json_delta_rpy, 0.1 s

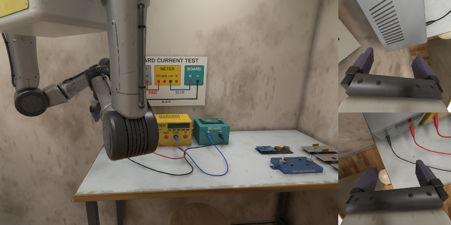R 210 54 186, 37 21 -91, 49 -87 0, 94. L 352 187 204, 18 4 -98, -98 -10 -18, 94. Base. Camera -263 -553 402, 79 55 -26, 57 -82 0

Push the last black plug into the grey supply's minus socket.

{"done": true}
